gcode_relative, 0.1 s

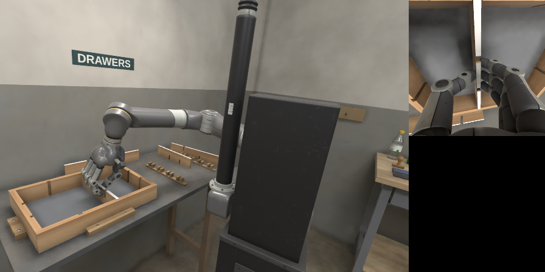R -168 598 64, -13 21 -97, -95 26 18, 3, tips 0 -12 175, 30 11 178, 0 15 177, -30 18 178. Base. Camera -656 -46 499, 87 42 -27, 46 -88 10

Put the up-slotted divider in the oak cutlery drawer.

G91 G1 X0.0 Y0.0 Z0.0 A0.0 B0.0 C0.0 S0.0
M100 (thumb) 0.0 -9.6 4.0
M100 (index) 0.0 7.0 2.0
M100 (middle) 0.0 6.5 2.0
M100 (ring) 0.0 5.0 1.5
